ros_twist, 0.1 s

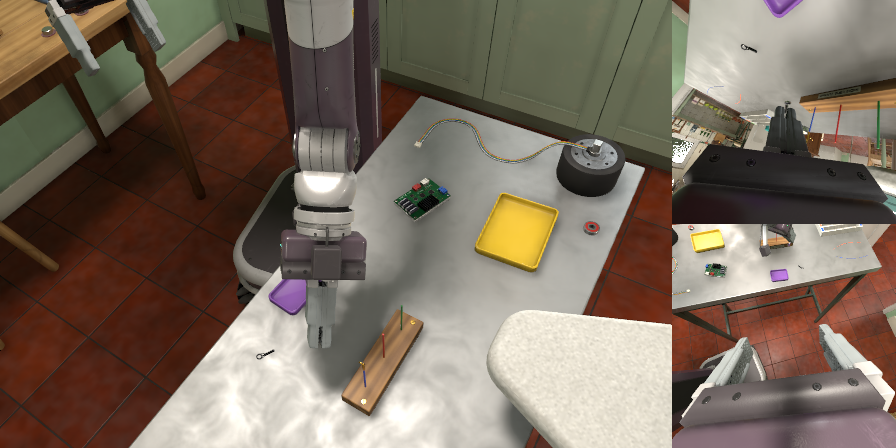R 373 -37 252, 33 57 -75, 94 -29 18, 94. L 591 333 75, 66 17 -73, -45 87 -20, 3. Camera 860 522 673, -56 -30 -77, -39 92 -8

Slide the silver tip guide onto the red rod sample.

right_twist: {linear: {x: 0.000, y: 0.000, z: 0.000}, angular: {x: 0.00, y: 0.00, z: 0.00}}
right_gripper: {position: 0.094}
left_twist: {linear: {x: -0.020, y: 0.026, z: 0.055}, angular: {x: -0.74, y: -0.69, z: 1.22}}
left_gripper: {position: 0.006}
